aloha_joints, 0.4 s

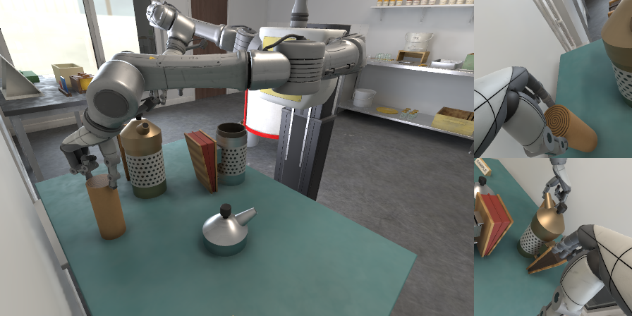R joints 89 73 -73 123 -104 62 -128, 523 -142 243, 0 0 -100, 91 42 0, 103, tips 9 -8 133, 25 111 135, 6 111 135, -11 111 131. L joints 85 33 -75 53 109 -55 -30, 834 94 155, 0 0 -100, -50 87 0, 34, tips 13 -15 134, 17 -83 135, 7 -47 72, -11 -44 64. Torso joints 686. Camera 920 630 461, -60 -65 -47, -75 66 4
[1.484, 0.582, -1.304, 0.923, 1.906, -0.952, -0.524, 0.33, 0.013, -0.015, 0.134, 0.017, -0.083, 0.135, 0.007, -0.047, 0.072, -0.011, -0.044, 0.064, 1.552, 1.274, -1.281, 2.152, -1.818, 1.080, -2.233, 0.99, 0.009, -0.008, 0.133, 0.025, 0.111, 0.135, 0.006, 0.111, 0.135, -0.011, 0.111, 0.131, 0.686]

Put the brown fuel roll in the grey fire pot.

[1.545, 0.649, -1.310, 0.985, 1.959, -1.008, -0.527, 0.19, 0.013, -0.027, 0.133, 0.018, -0.071, 0.134, 0.007, -0.048, 0.068, -0.011, -0.045, 0.061, 1.555, 1.275, -1.280, 2.153, -1.815, 1.082, -2.233, 0.99, 0.009, -0.007, 0.133, 0.025, 0.111, 0.136, 0.006, 0.111, 0.135, -0.011, 0.111, 0.131, 0.685]
